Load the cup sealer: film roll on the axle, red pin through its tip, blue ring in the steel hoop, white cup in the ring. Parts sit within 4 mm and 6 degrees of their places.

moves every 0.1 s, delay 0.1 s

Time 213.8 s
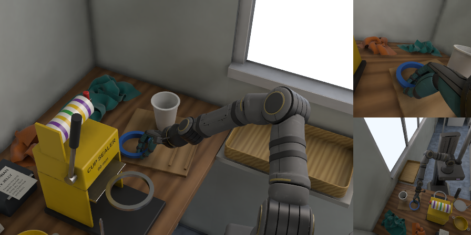C541 R477755497449583478460500592011t513528605i518551606m503552605e565668451

Rt500506498i500496498m500499499
Rt501512496i500493497m500498498
Rt502518494i499490497m501497498
Ri499490497
R500498499i499489496m500495498
R501490498m500495498
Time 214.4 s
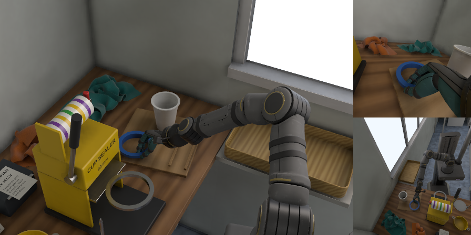C541 R477755497449583478460500592008t513529605i517549606m504551605e565668451

R503480496500499500500
R510470488501496500500
R518464479501493500500
R524460470500490500500
R527457464500488500500
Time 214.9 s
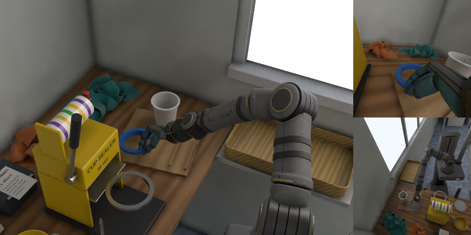C541 R480746493450583476457500590008t513529605i518549606m504550605e569661447

R527457460500486501500
R526457456500484501500
R522459453500482501500
R518461450500480501500
R512466447501479501500
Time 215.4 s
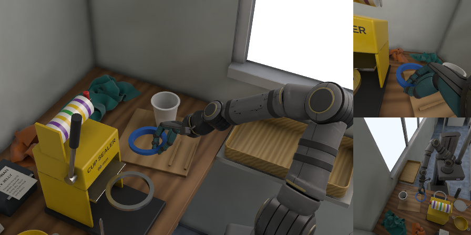C541 R492728476454583468440498580008t513530605i518549606m504550605e584650432

R506472445501477501500
R497481445500476501500
R489489446500476501500
R481497450500477501500
R476503454500478501500
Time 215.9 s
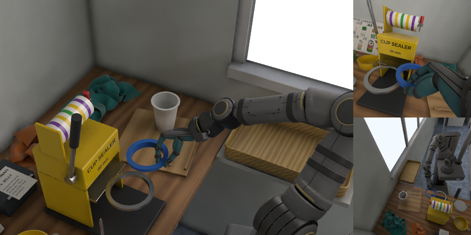C541 R494717453466583456418497557008t513530605i518549606m504550605e591647421

R476506462500481501500
R480506471500486501500
R488504483500492501500
hold
hold
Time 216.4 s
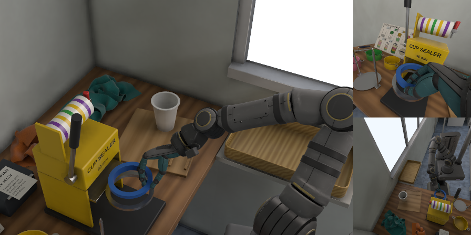C541 R486719437477583449406495535008t513530605i518549606m504550605e588649428

hold
hold
R499504501499500500500
R499509502498500499500
R499512502
R499512501
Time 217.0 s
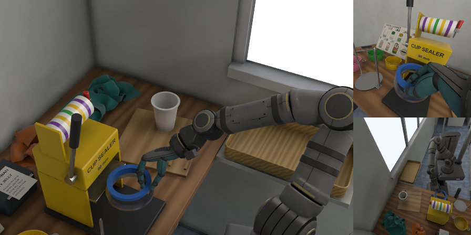C541 R486721437478583448406496534008t513530605i518549606m504550605e587650429

R499511501499500500500
R499510500
R499507501
hold
hold
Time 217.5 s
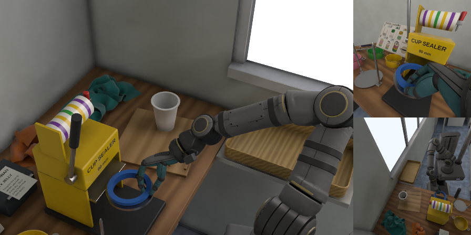C541 R486725437478582447406497534008t513530605i518549606m504550605e586652433

hold
Rt501512496i500492497m500496498
Rt500504499i500497499m500499499
R500499500t500499500i500501500m500501500
Rm500501500
Rt500498500i500502500m500502500
R499498500t500498500i500502500m500503500
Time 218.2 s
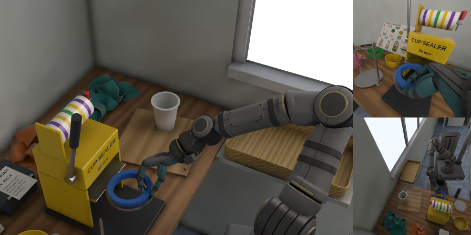C541 R486725437478582447406497534011t513528605i518551606m503552605e586652433

R499491501t500494500i500506500m500506500
R500483503500501500500m500504500
R502480513502504501500m500502500
R504481525503508502500i500501499
R506486541505513503500
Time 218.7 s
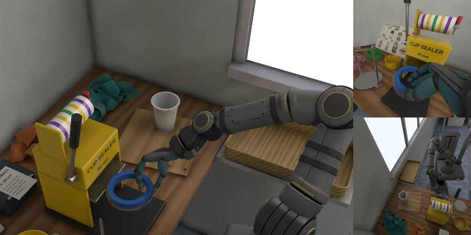C541 R486721438477582448406496535022t513522605i518557606m503557605e587650430

R508490552506517503500
R510493559507520503500
R511496562507520504500
R511498563507520504500
R511500563507519504500
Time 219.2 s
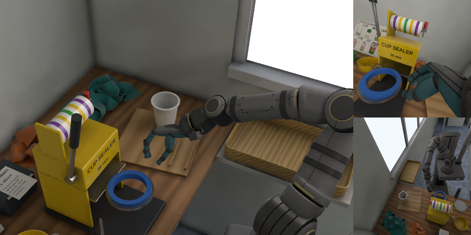C541 R489716460462584462418488556022t513522605i518557605m503557605e590650427

R511502563507519503500
R511503563508519503500
R512505563508519503500
R511506562507519503500
R511507562507518503500
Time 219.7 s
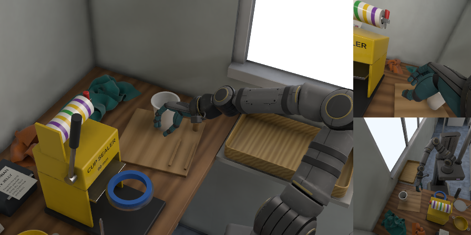C541 R494717488450585483437477574022t513522605i518557605m503557605e590654432

R511508562507518503500
R511509560507517503500
R510509557506516503500
R508508547505514503500
R506506536504511502500
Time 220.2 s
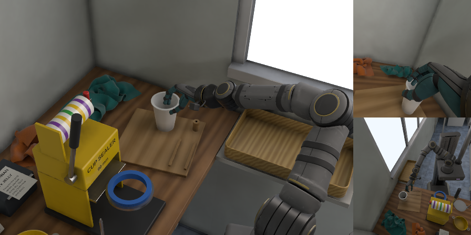C541 R499720515444583504459468585022t513522605i518557605m503557605e587661440

R503504521
hold
R499501503501501500500
hold
hold
